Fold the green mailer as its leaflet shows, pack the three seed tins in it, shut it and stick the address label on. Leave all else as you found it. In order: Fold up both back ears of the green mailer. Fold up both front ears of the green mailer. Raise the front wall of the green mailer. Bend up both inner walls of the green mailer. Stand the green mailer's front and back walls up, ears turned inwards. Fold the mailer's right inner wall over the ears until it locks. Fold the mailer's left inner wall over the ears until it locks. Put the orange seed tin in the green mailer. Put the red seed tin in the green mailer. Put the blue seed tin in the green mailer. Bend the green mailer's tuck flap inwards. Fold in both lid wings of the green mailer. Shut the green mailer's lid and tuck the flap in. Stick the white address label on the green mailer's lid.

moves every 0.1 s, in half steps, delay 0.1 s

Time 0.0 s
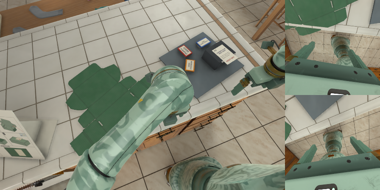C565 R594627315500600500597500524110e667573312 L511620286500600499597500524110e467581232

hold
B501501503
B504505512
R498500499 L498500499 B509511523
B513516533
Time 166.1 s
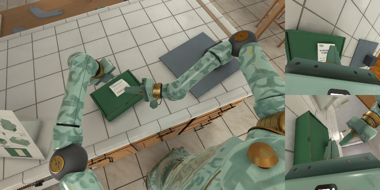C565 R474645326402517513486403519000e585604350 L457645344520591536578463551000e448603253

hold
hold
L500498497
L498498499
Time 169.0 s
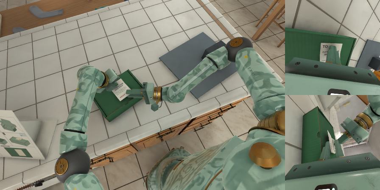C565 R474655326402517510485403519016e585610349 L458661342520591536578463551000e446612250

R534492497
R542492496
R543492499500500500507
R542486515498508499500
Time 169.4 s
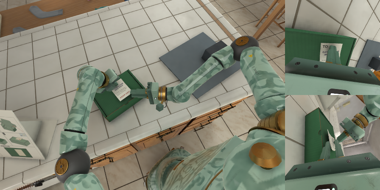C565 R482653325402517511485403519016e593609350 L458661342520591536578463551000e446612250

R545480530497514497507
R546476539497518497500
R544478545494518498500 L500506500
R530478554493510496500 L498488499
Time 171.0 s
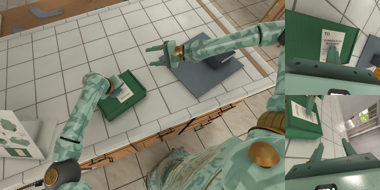C565 R500636364408535517475413543060e616588345 L464660335520591536578463551000e440612244

L541490443
L530508458
L511518483
L501524498
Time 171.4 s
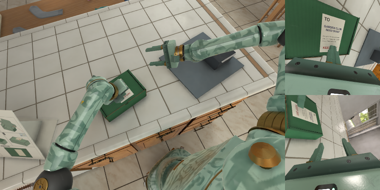C565 R500636364408535517475413543060e616587345 L470657327520591536578463551000e436611239

L500524500
L501516498
L501504498
L503482497
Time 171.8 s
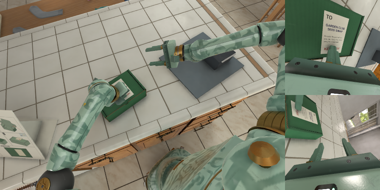C565 R500636364408535517475413543060e616587345 L470661327520591536578463551000e436613238

L497458495500500500510
L473432482500500500507
L446422470500500500508
L420440461
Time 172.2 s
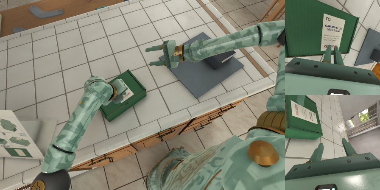C565 R500636364408535517475413543060e616587345 L468653325520591536578463551004e434608237

R500500500 L401466459500502500518
L394476458
L396478459497500500514
L397478458
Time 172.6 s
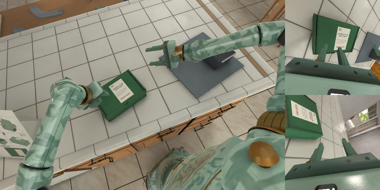C565 R500636364408535517475413543060e616588345 L448643316520591536578462550033e428604226

L397478458500500500513
L394478458
L402482462
L441488477
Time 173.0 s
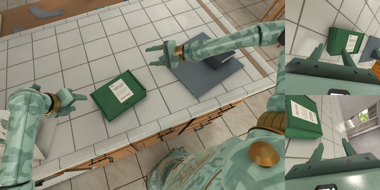C565 R500636364408535517475413543060e616588345 L425639307521591536578462550059e424603217

L481494492
hold
hold
hold
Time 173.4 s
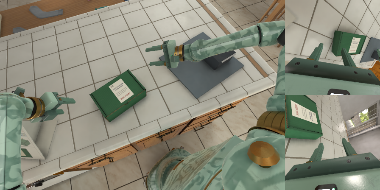C565 R500636364408535517475413543060e616588345 L417637304521591536578462551059e424602216

hold
L504500501
hold
hold
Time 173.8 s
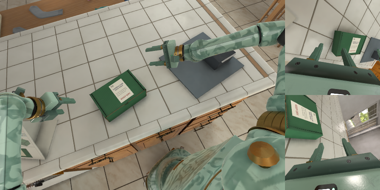C565 R500636364408535517475413543060e616588345 L417637304521591536578463551059e424602216

hold
hold
hold
hold
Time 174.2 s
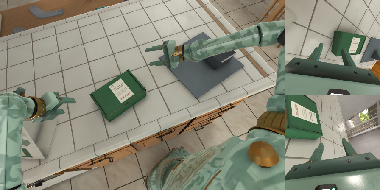C565 R500636364408535517475413543060e616588345 L417637304521591536578463551059e424602216

hold
hold
hold
hold
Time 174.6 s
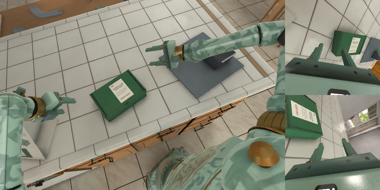C565 R500636364408535517475413543060e616588345 L417637304521591536578463551059e424602216

done
